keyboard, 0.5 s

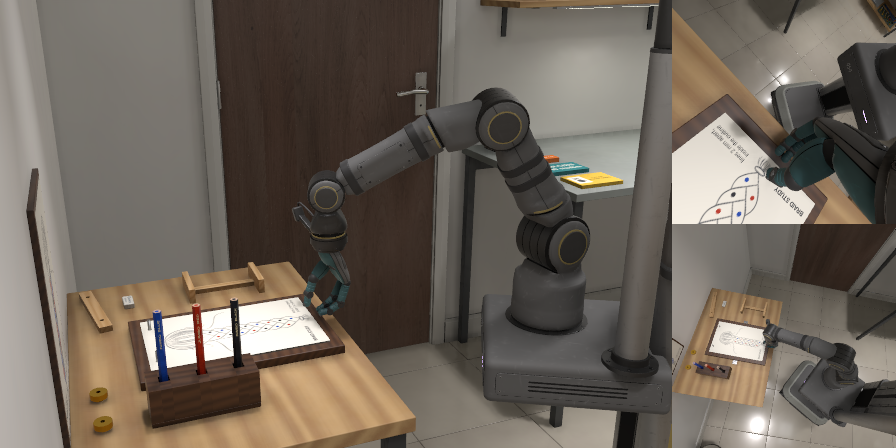R -47 569 1219, -54 82 -20, 77 58 28, 18, tips 13 24 105, 17 55 105, 3 55 105. Base. Camera 613, 0 32 95, 100 1 0

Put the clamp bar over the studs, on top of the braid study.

> a17 r41 w64 i7 q34 l4 z18 thumb 0 -8 0 index 1 7 0 middle 0 8 0
